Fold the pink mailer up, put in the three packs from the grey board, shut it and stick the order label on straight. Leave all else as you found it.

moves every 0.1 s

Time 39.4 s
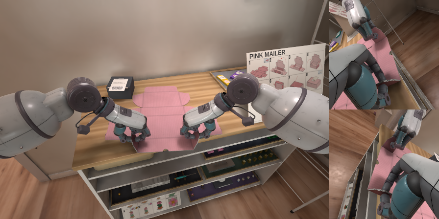C541 R527621350500600506400500508000t524543633i528566635m509555586e640586280 L471621345499600506402500481000t524457633i528434635m508445585e353581277 E500541

R490500494500506500500m500500496 L490501506500506500500m500500496
R489500494500507500500m500500496 L489501506499506500500m500500496
R488500494500507500500 L487501506499506500500
R487500495500506500500t500506498i500495498m500500496 L487500506500506500500m500499497e497494499
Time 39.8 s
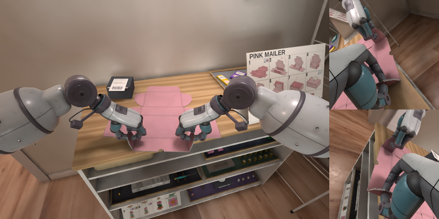C541 R523621348500600506401500516000t524544633i528566635m509555582e639587280 L467621347500600505401501488000t524456633i528434635m508445581e353581277 E500541

R486500496500505500500 L486500506500505501500
R486500496500505500500 L486500506500505501500
R487501496500504500500e496501505 L486501505500504500500
R492501498500503500500 L491500503500503500500
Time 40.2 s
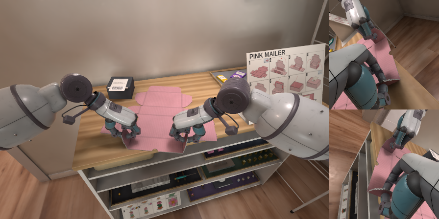C541 R517621346501600506403499524000t524545633i528566635m509555579e637588282 L461621350501600506400501496000t524456633i528433635m508444579e352579276 E500541

hold
hold
hold
Rt501502499i501497499 Lt500497499i500503499
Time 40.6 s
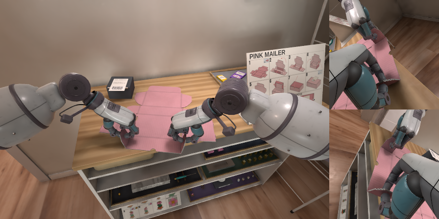C541 R516621345501600506403499525000t524545633i528566635m509555579e637588283 L460621350501600506400501498000t524456633i528433635m508444579e352579276 E500541

Rt500501500i500499500 Lt500501500i500501500
Rt500499500i500501500 Li500499500
Lt500501500
Rt500499500i500502500 Lt500501500i500498500
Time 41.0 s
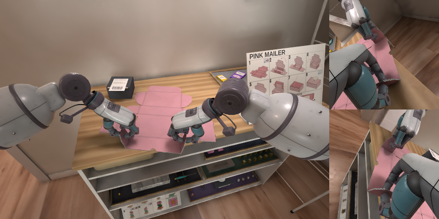C541 R516621345501600506403499525000t524543634i528567635m509555579e637588283 L460621350500600506400501498000t524457634i528432635m508444579e352579276 E500541

R500500500t500498500 Li500498500
Rt500495500i499505500m500500501 Lt500505500i499494500m500501502
Rt500492500i498510500m500499507 L500500500t500508500i498490500m500501507
Rt500491501i498512500m500498509 Lt500508500i498490500
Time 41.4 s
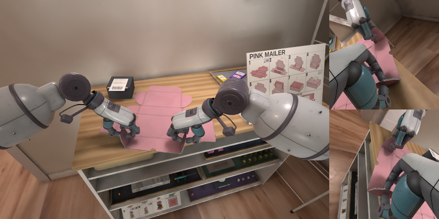C541 R516621345501600506403499525004t524539633i527572635m509554581e637588283 L460621350500600506400500497006t524462634i527426635m508445581e352579276 E500541

Rt500495500i499508500 Lt500504500i499493500m500500507
Rt500499500m500501507 Lt501500500m500500507
Rt500502499m500501506 Lm500501506
R500494500t500498500i499504500 L500494500t500503500i499496500m500501504
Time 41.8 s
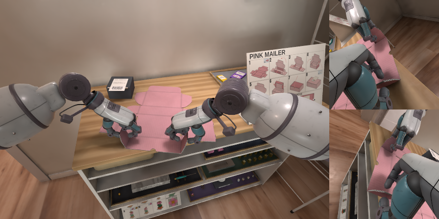C541 R516621345501600506403499525012t524535634i526580635m509554591e637588283 L460621350500600506400500497012t524465634i526419635m508445591e352579276 E500541

R500482499t500494501i499507500 L501482499500499500500t500507500i499493500m500500502
R501471501t501497500i500503500 L501471500t500503500i500497500
R503468503t501496500i500504500 L501468503500499499500t500504500i500496500
R507475515500501503500t500494500i499505500 L499475515499498497500t500505500i499495500
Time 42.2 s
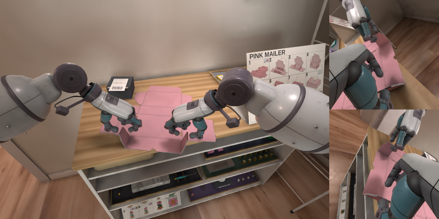C541 R517611346501600506403499525019t524531634i525586636m509554593e637584285 L461612351501600506400501496019t524470634i525414635m508446592e352576277 E500541

R511486532500503506500t500493500i499506499 L496486534498496495500t500506500i499494500e508498512
R516496546500505508500t500496500 L494496548498495493500e512503515
R517501551500505508500i500502500 L494500554498494492500e515506517
R517504550500505508500 L494504552499495492500e517509517
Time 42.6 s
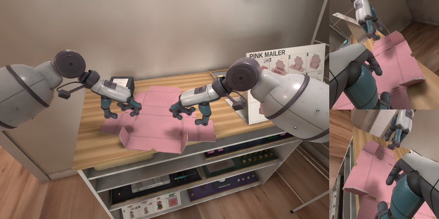C541 R522608361492599506405490530028t524525634i525591635m509554593e637584285 L459608366509600503401509490028t524475633i524408635m508445593e356577283 E500541

R517506548500505507500 L493506551499495493500
R517513546501504505500 L493513548500496495500
R517521544501502503500 L493521546
R517527542e488507509 L493528544501499499500
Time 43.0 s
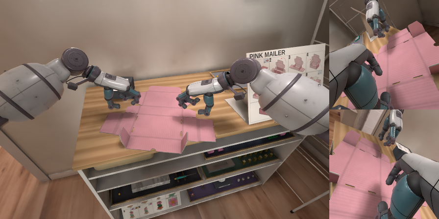C541 R528612380484599506408483534028t524525634i525592635m509554593e633588288 L457612386517599502403517485028t524475634i524408635m508445593e365581291 E500541

R517530540 L492531543
R513524530 L493525533
R506513515 L497513517
hold
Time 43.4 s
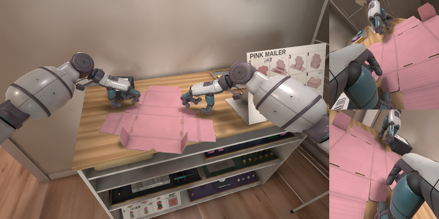C542 R533621391484599506408483534028t524525634i525592635m509554593e628590290 L454621398518598502403518485028t524475634i524408635m508445593e373584296 E500541

hold
L499500498
hold
hold
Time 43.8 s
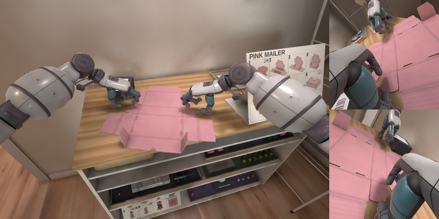C541 R533621392484599507408483534028t524525634i525592635m509554593e629590291 L454622399517599503403517485028t524475634i524408635m508445593e373584297 E500541

R500501501 L500501501
R500500501 L500501501
R500500501
hold
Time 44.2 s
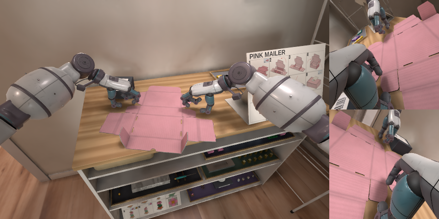C541 R533621392484599507408483535028t524525634i525592635m509554593e628590291 L454622399517599503403517485028t524475634i524408635m508445593e373584297 E500541

hold
R498508502499501499500 L503508501499500502500e502497503
R495516503498501497500 L505516501499500504500
R495520503 L505519501
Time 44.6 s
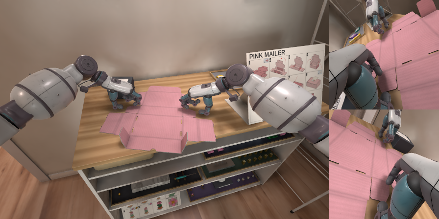C541 R532625393487599505408486535028t524525634i525592635m509554593e627591292 L455626399514599502402514484028t524475634i524408635m508445593e374584298 E500541

R497516502499500498500 L503515501499500502500
R500509500 L501508501
L501505500
hold
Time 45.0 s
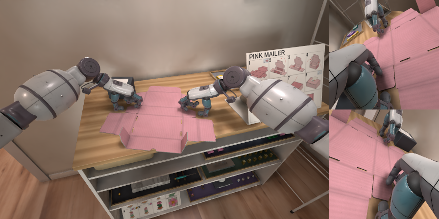C541 R532627394488599505407487536027t523526633i525592635m509554593e626591293 L455628400512599502402512484028t524475633i524408635m508445593e375585299 E500541

Rt501498501
hold
R497504501 L503504500
R493504501 L508504500
R489504501 L512504499
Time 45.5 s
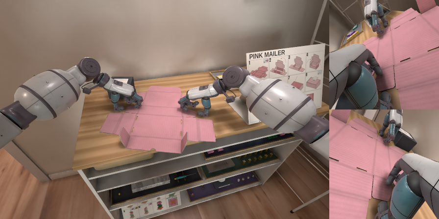C541 R532627394488599505407488536028t524525633i525592635m509554593e625591293 L455628400512599502402512484028t524475633i524408635m508445593e375585299 E500541

R486504502 L514503499t501501502
R488505502499500499500 L511504499500500501500
R490506501498500496500 L509506500499500505500
R492507501497500493500t502502501 L507507500499500508500
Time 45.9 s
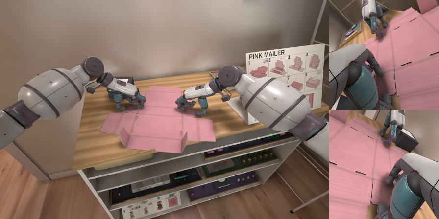C541 R529627394492600503407491536031t523521634i525592635m509554593e623591296 L459628400508600501402508484030t523478635i524408635m508445593e377584301 E500541

R494507501496500491500 L506507501498500509500t502498499
R495505501495500489500t503504499 L505505500498500511500
R495503501494500485500 L505503500497500516500t502497498
R495501501493500482500t502504499e481479524 L504501499497500519500t501496499i500501501e514479518
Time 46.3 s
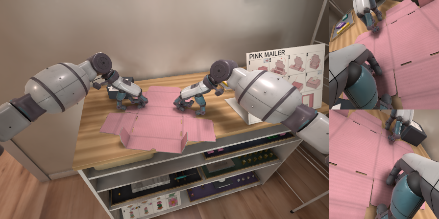C541 R528627394507600497407507535031t523521636i525591633m509554593e618586302 L459628399493600499401493485031t523479636i525409633m508445593e380579305 E500541

R495500500493500482500t501505498i500498501m500500499e479478525 L504500499497500520500t501494498i500503501m500500497e516478519
R495497500496501488500t501507498i500496501m500499496 L505497499t501493498i501504501m500501496e510485512
R493491500500501499500t501508497 L506491499500500500500
R491485500504501509500i500497500m500500496 L509485499501499489500m500500496
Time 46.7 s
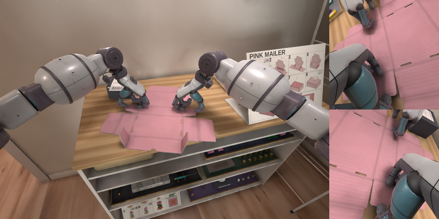C541 R528625393521597492409523535030t523521636i525588634m509553590e614580308 L459626399478597496404477485029t523479636i526412634m508446589e383573309 E500541

R487480500506500515500t501504497i499504501m500501503 L513479498503499484500t501497497i499496501m500499504
R483481500506500517500t501504498i500500501 L517481497503500483500t501497498i499500500
R480484501506500518500t502506498i500497500m500501501 L520485497503500482500t502494498i500503499m500500502
R478490502506501517500m500500497 L521491498502500482500m500500497
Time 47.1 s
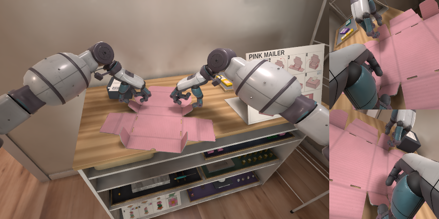C541 R523616395500600500406500535029t521522635i525588635m509554592e617584305 L465616399499600501401499485029t522478635i525412634m508445592e380577306 E500541

R477497503506501516500 L522497498502500483500i500503500
R476504503505501514500t502504499i500498500m500500498 L523504498501500486500t502496499i500502500
R477511503503500510500t502504500i501497499m500500499 L522511498501499489500t502497500i500503500m500500498e502516494
R481516502502500508500t501502501i500496499m500500498 L518516498501499492500t501498501i500504500m500500498
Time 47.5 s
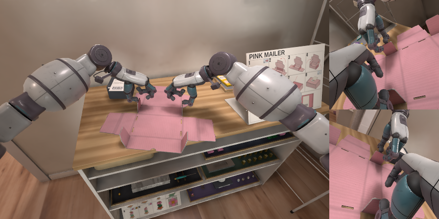C541 R513613395483598506408482535017t524532630i526584634m509554588e617590302 L474614398517598502403518485017t524468630i526416634m509446588e380583304 E500541

R489518501503500507500t501500502i501495499 L510518499501500492500t501500502i501505499m500500498
R495518499504500508500t500501501i500497500m500500498 L505516499502500491500t500498501i500503500m500500498
R498515498504500508500m500500499 L503515498502500492500i500502500m500500499
R497517498502500506500t500502501i500498501m500500501e502514489 L502517497501500494500t500498500i500502500m500500501
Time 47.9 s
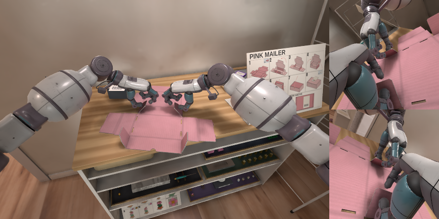C541 R510620395474596510410472534015t524532632i526580634m509554586e616597297 L478621397527596504405528485015t524468632i526420634m509445586e380589300 E500541

R497517499t500502500e501509493 L502517499t500498500i500502500
R497517500500500501500t500503500i500497500m500500501e499507496 L502518500t500497500i500503500
R497516500t500503500i501496499e498507497 L503516500t500497500i500503500
R497513501t500501501 L503514499t500499501
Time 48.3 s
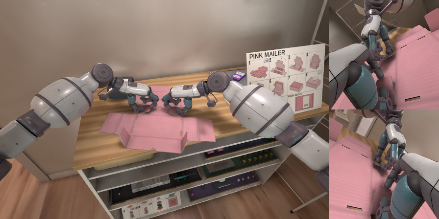C541 R509625395472595511411470534012t524535631i526581636m509554587e616599296 L478625396530595504406530485012t524465631i526419636m509446587e381593299 E500541

R496512501 L504512500
R498500502i501494497m500500501 L502500501m500500501
R504481501500500500500 L496482502500500500500t501502503
R514465500500500499500i501495497 L486466503500500502500i501504497e490480503
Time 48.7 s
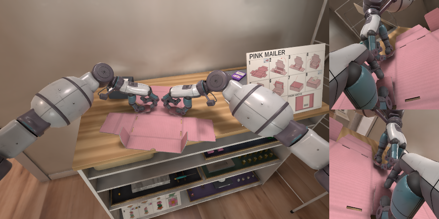C541 R509623394473596510411471534010t524536631i526579636m509554588e616598296 L478624396529596504406529485010t524464631i526420635m509446588e380592298 E500541

R528457497499500496500t500499501i500499499m500500502 L473456503500500504500i500501499m500500502e485471504
R537463491498499494500t500497501i499506500m500500504 L463462499499501506500t500503501i499495501m500500504e482472500
R542478483497497493500t500493501i498510501m500500504 L456478492499504507500t500507501i499490501m500500505e480479494
R543493476497495494500t500491502i498512501 L452494485499505507500t500509501i498488501m500500503e477486487
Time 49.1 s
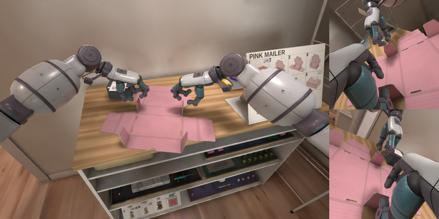C541 R522609391479598508408478533015t524533633i526583635m509554592e625589295 L465610396522598503403522487016t524468633i526417635m509446592e374582299 E500541

R542505469497493495500t500491502i499509501 L452504479499506506500t500508501i499491500e474492481
R539512464498493496500t500495500 L454511473499507504500t500505500e474497477
R537515461499493497500i500502500 L456515470499508503500t500502500e474500474
R534517463499493498500 L460518470499507502500e476501474
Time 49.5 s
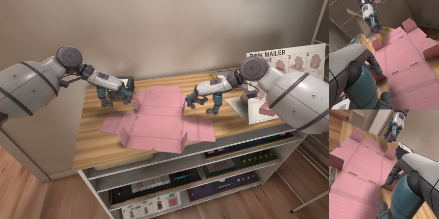C541 R536612380484599505405483527028t524524634i525591636m509554592e637587283 L448613387516599502402516494028t524476633i525408635m509446593e363580289 E500541

R529522466498492498500 L464522473499507502500e480502476
R521526475498493498500 L474525480499507502500
R512529485499493499500 L485528489499507501500
R504529493499495500500 L495529495499505501500
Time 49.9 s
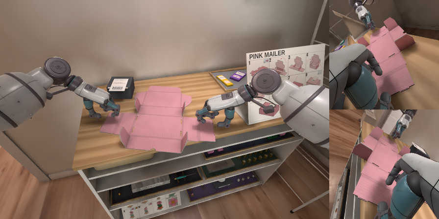C541 R547621368486599503403486517028t524524633i525591635m509554592e643588274 L435621378514599500401514503028t524476633i525408635m509446593e357582282 E500541

R501522498499497499500 L499523499
R499513500 L501513500
hold
hold
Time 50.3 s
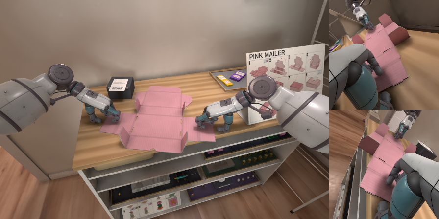C541 R547628367487599502402487514028t524525633i525591635m509554592e642590274 L435628377513599499401513507028t523475633i525408635m509446593e358584282 E500541

L501504500
hold
R498504500 L502504500
R494504501 L506504500t501501501
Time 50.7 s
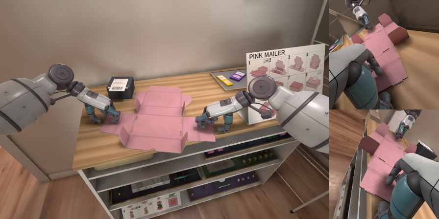C541 R547628367488599502402487514028t524525633i525591635m509554592e642590274 L435628377513599499401513507028t523475633i525408635m509446593e358584282 E500541

R490504501t501499502 L510504500
R486504502e496502505 L513504499t501501501
R486505502500500500500 L513504499500500500500
R489506502499500497500 L510505500500500503500
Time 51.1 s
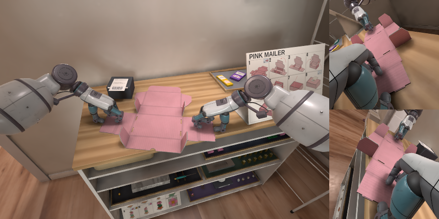C541 R544627367488599502402488514029t525523634i525591635m509554592e641590277 L438628376512599500401512507029t524477633i525408635m509446593e359584283 E500541

R492507501499500494500 L508506500500501507500t501499501
R494504501498500491500 L506503500500501509500t501498500e503491508
R494499501498500491500t499503499 L506497500500500510500t501497500
R494492501499500491500 L506491500500500509500t501496498
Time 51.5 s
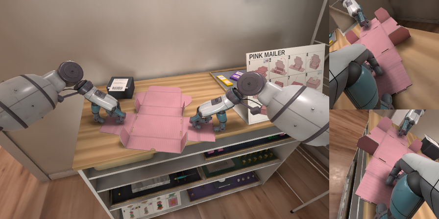C541 R543628367500600499401500514031t525521636i525591635m509554592e639587281 L439628376500600500400500507031t525478635i525409635m509446593e360581286 E500541

R492486500499500492500t499505497 L508485500501500508500t500496498
R489480500 L511481499t499495497
R485479501t499506496 L515479498t499494496
R480480502501500504500 L520480497499500496500t499493496
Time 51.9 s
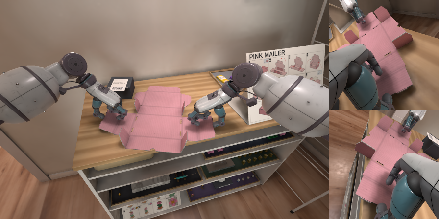C541 R542622367507600499401507514031t524522635i525591635m509554592e636584286 L440622376493600501401492507031t525479636i525408635m509446593e361578289 E500541

R476482502501499508500 L525482497499500492500t499493496
R472488502501499511500t499507496 L528488497499500489500t499493496
R472493504501500511500 L528493498499500489500t499496498
R472500504501500509500 L527500498499500491500e506508503
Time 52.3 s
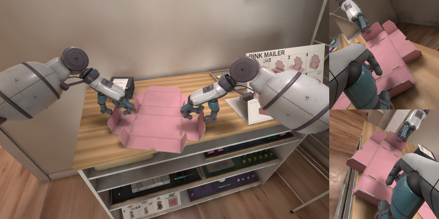C541 R531614368495600500401495514025t524528631i525591635m509554592e633586288 L451615375504600500400504507025t524472631i525408635m509446593e363580290 E500541

R475500504501501506500t500501500 L525500498499500494500
R485483503501503502500t500499501e496494508 L516483500500497498500t499501501
R495466502500505498500 L506465501500495501500
R500468501500504498500t500498502 L499468501501495502500t500502502
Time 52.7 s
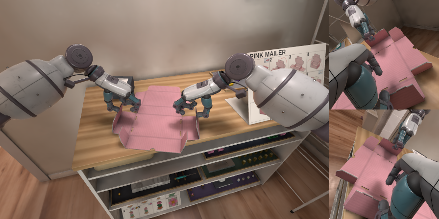C541 R525608369492600501402492517025t524527631i525591635m509554592e631585290 L458608375508600499400508504025t523473631i525408635m509446593e364578291 E500541

R500487498t500498502 L499487499t500502502
R500500500t500498502 Lt501502501
hold
hold
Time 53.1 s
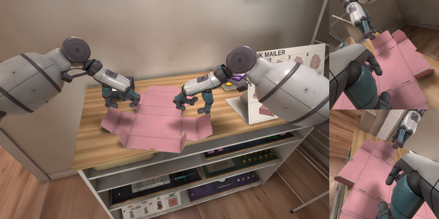C541 R525605369493600501402493519027t524525634i525591635m509554592e631583292 L457605375507600500400507502027t524475633i525408635m509446593e364577292 E500541

Lt500501500
L500499499
R500499498 L500498499
hold
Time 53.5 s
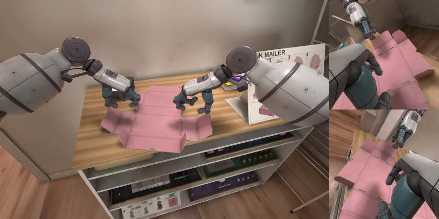C541 R525604369493600501402493519027t524525634i525591635m509554592e631583292 L457605375507600500400507502028t524476633i525408635m509446593e364577292 E500541

L500499499
hold
hold
hold
Li500499500
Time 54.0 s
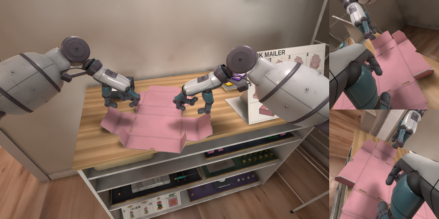C541 R525604369493600501402493519027t524525634i525591635m509554592e632583292 L457604374507600500400507502028t524476633i525408635m509446593e364577292 E500541

Lt500507508i499487504m499497509
Lt500527516i500464506m498478534
Lt499547511i503452502m497434546
Lt496555494i506450492m498411529
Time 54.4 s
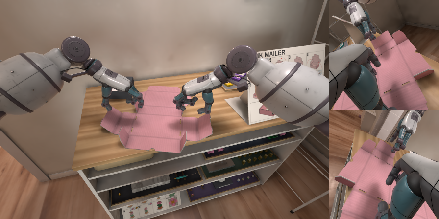C541 R525604369493600501402493519027t524525634i525591635m509554592e632583292 L457604374507600500400507502082t524501648i524374642m506423628e364577292 E500541

Lt495541484i505467489m499424506
Lt498522485i503482492
Lt501508492m500480493
Lt501503496
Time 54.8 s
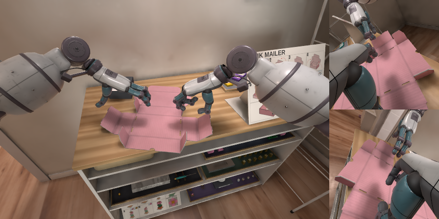C541 R525604369493600501402493519027t524525634i525591635m509554592e631583292 L457604374507600500400507502119t521543633i530340631m505346634e364577292 E500541

Lt501502497
hold
Rt500499500i500502500
Rt500492507i499513504m499503509
Rt500473515i500536505m498521532
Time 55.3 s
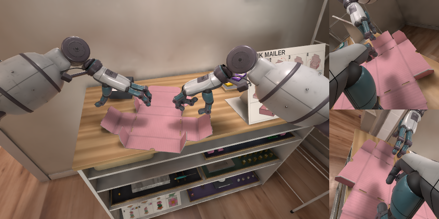C541 R525604369493600501402493519037t524520638i524600638m508555598e631583292 L457604374507600500400507502119t521545630i530340631m505340632e364577292 E500541

Rt499453510i503548502m497566546
Rt497445494i506550492m498589530
Rt495458484i505533490m499577508
Rt498477485i503518492
